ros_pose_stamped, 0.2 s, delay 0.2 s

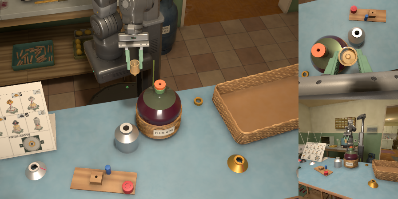R 78 428 329, 19 53 -83, 95 -33 1, 34. Base. Camera 375 1258 1230, -25 -57 -78, -92 39 1
pose: {position: {x: 0.0783, y: 0.4278, z: 0.3288}, orientation: {x: -0.778, y: -0.556, z: -0.240, w: 0.167}}
gripper: {position: 0.0342}
base: {forward: 0.0000, left: 0.0000, turn_left: 0.000}

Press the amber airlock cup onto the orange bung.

pose: {position: {x: 0.0347, y: 0.4347, z: 0.3278}, orientation: {x: -0.748, y: -0.595, z: -0.230, w: 0.181}}
gripper: {position: 0.0242}
